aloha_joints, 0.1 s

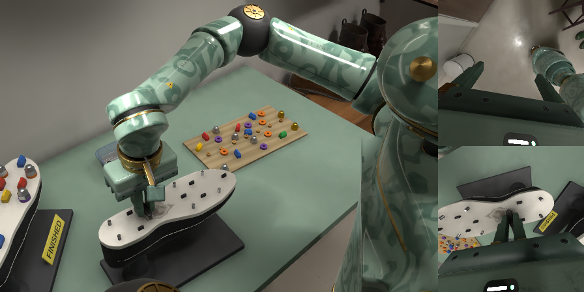R joints 117 11 -101 87 -110 103 -98, 513 -17 186, 6 -5 -100, 65 76 0, 11. L joints 126 13 70 109 23 116 14, 202 580 301, 0 0 -100, 0 -100 0, 110. Torso joints 258. Base. Camera 273 466 787, 16 -74 -66, -97 -23 2
[2.205, 0.221, 1.214, 1.905, 0.407, 2.025, 0.243, 1.00, 2.047, 0.195, -1.760, 1.515, -1.920, 1.794, -1.708, 0.10, 0.258, 0.000, 0.000, 0.000]

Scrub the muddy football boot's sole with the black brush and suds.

[2.205, 0.220, 1.214, 1.905, 0.406, 2.026, 0.243, 1.00, 2.045, 0.206, -1.758, 1.545, -1.924, 1.788, -1.687, 0.00, 0.258, 0.000, 0.000, 0.000]
